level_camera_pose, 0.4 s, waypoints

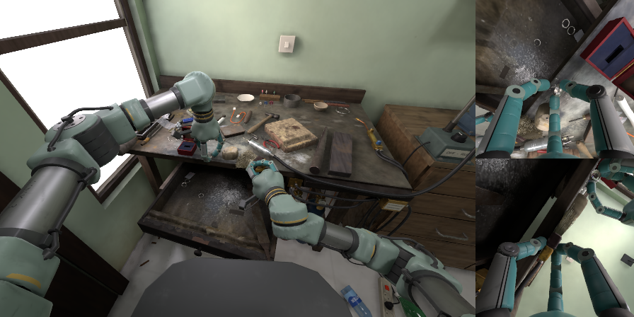R 61 435 450, -23 23 95, -6 -97 22, 12, tips 0 -23 146, 3 7 145, -7 7 144. L -101 433 510, 0 100 5, -82 -3 57, 21, tips 0 18 147, 16 -9 147, -17 -10 147. Base. Head 3 41. Camera 453, 0 66 75, 100 0 0
R515609362477523595494403522012t500500500i500500500m500500500 L475608377500600505418497557021t500500500i500500500m500500500 B500500500 E500500

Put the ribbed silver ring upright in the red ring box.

R515609362477524594494403523008t500522488i479481481m520485484 L475608377500600505418497557001t500495497i495503496m506505496
